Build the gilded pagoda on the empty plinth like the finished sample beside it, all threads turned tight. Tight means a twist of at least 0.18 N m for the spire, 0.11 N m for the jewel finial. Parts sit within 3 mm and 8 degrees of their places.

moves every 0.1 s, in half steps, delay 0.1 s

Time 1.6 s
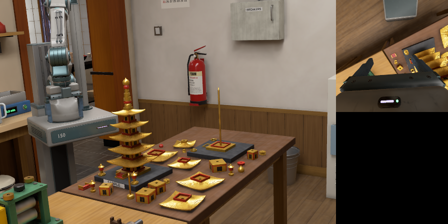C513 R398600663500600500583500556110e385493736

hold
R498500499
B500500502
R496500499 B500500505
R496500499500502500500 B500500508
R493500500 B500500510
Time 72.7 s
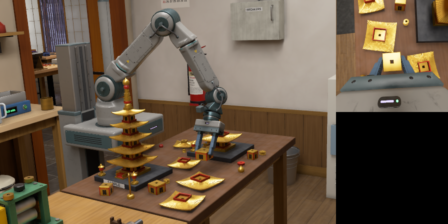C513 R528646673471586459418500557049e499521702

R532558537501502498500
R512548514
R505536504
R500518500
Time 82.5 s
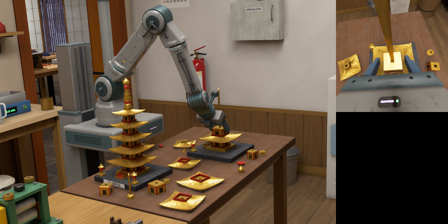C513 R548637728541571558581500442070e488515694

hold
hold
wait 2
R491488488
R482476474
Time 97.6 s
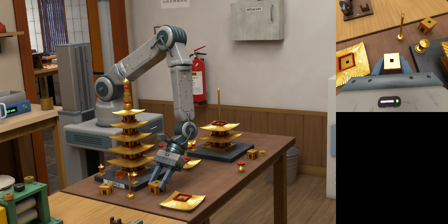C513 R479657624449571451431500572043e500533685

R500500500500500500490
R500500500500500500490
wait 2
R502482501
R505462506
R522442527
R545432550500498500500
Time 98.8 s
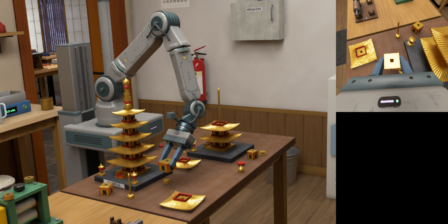C513 R493637640451571449428500570043e493516700

R580436587500496500500
R578436585500494500500
R578434585
R578434585500496500500
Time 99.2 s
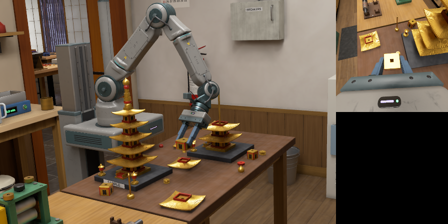C513 R509624658453571447426500567043e490509711

R580436587500496500500
R580436587499494502500
R580436587499494502500
R578434585500494500500
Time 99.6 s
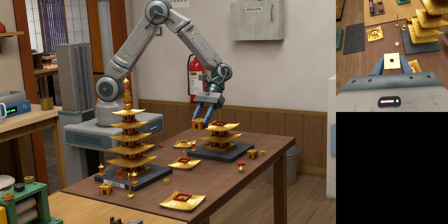C513 R526610677455571446423500564043e490507720

R578434585
R578434585500496500500
R581436585500494500500
R578438585500494500500
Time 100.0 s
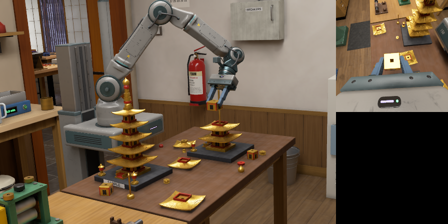C513 R542596695457571444421500562043e493509726

R575440580500496500500
R568446572499496502500
R553456559499496502500
R540468543
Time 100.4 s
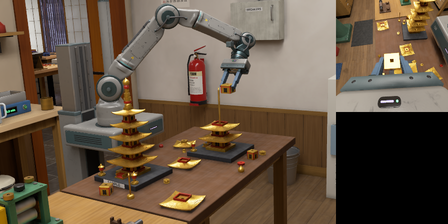C513 R557584711458571443419499559043e499515733

R522482524
hold
hold
hold
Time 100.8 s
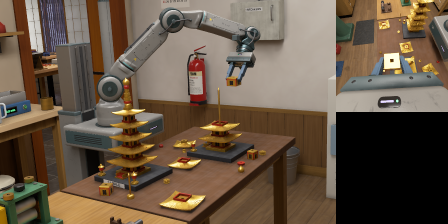C513 R561581716458570443419500558043e501517735

hold
hold
R500498497
hold
hold
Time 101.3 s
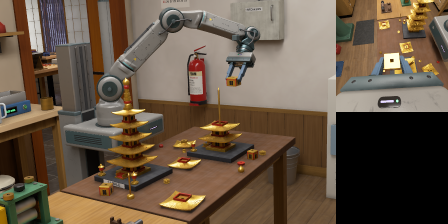C513 R561581715458571443419500558043e501516734

R498500499
hold
R496500502
R485500509
R470500520500498500500
R450500532
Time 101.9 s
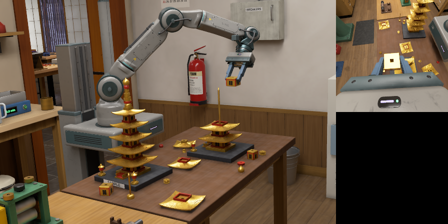C513 R559581716458570443419500558043e499514735

R439500539
R444502537
R457506530
R477510517
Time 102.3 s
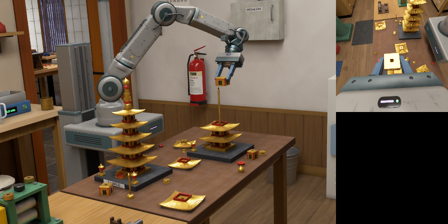C513 R548582724459570442418500558043e491508737

R491514505
R500526500
R501546498
R501576498
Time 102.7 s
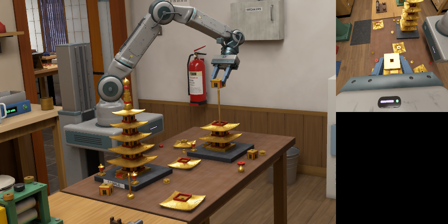C513 R546586725459570442418500558043e493509737

R500600500501500498500
R500616500
R500616500
R500606500
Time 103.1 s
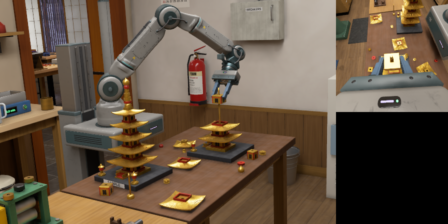C513 R546607725459571442418500558043e501517738

R500590500
R500564500
R500538500
R500516500
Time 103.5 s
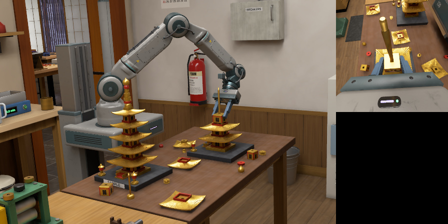C513 R546623725459571442418500558043e507523739

hold
hold
R500500500500500500521
hold
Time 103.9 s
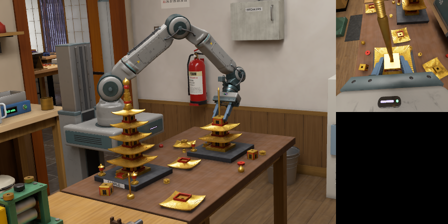C513 R546625725459571442418500558051e507524739

hold
hold
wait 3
R509486512
R519472525
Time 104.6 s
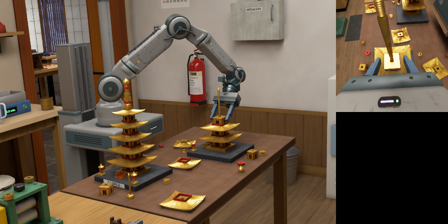C513 R546624725459571442418500558064e507524739

R524446528
R519424515500498500500
R500402477
R481392443
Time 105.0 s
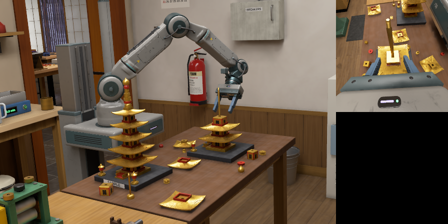C513 R550612729460571442418500557064e503519740

R471388420500498500500
R469392416
R465402408499498502500
R461416397499498502500
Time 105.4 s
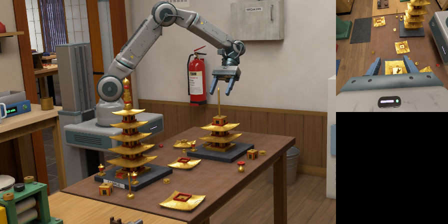C513 R544590713461571442417500556064e489505732

R456440383
R454462376500496500500
R453482371
R452492369498496499500
